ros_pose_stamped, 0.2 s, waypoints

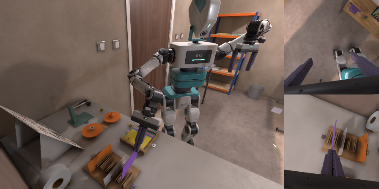R 610 -539 117, 34 -39 -86, -59 -80 13, 2. L 304 216 350, 0 0 -100, 0 -100 0, 128. Base. Camera 1025 -593 623, -87 17 -47, 19 98 0
right_pose: {position: {x: 0.6099, y: -0.5389, z: 0.1171}, orientation: {x: 0.920, y: -0.287, z: 0.227, w: 0.140}}
right_gripper: {position: 0.0022}
left_pose: {position: {x: 0.3038, y: 0.2163, z: 0.3497}, orientation: {x: 1.000, y: 0.001, z: 0.000, w: 0.000}}
left_gripper: {position: 0.1280}
base: {forward: 0.0000, left: 0.0000, turn_left: 0.000}

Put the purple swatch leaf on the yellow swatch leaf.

right_pose: {position: {x: 0.5830, y: -0.5379, z: 0.1165}, orientation: {x: 0.926, y: -0.194, z: 0.256, w: 0.196}}
right_gripper: {position: 0.0003}
left_pose: {position: {x: 0.3039, y: 0.2164, z: 0.3496}, orientation: {x: 1.000, y: 0.001, z: 0.000, w: 0.000}}
base: {forward: 0.0001, left: 0.0000, turn_left: 0.000}
